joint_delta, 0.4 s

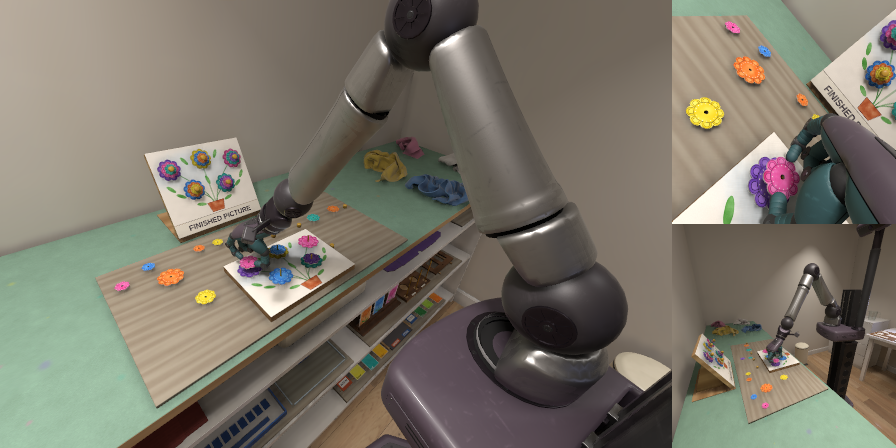R joints -16 43 6 104 -50 -5 37, 548 230 50, 0 0 -100, 84 55 0, 21, tips 17 21 107, 17 70 108, 6 45 63, -10 43 56, -22 42 51. Torso joints 742. Base. Camera -3 366 542, 69 -47 -56, -51 -86 9

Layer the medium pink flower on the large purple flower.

R472519465497519474494485t500505498i501492497m500499500r500499500l501500500 B500500500
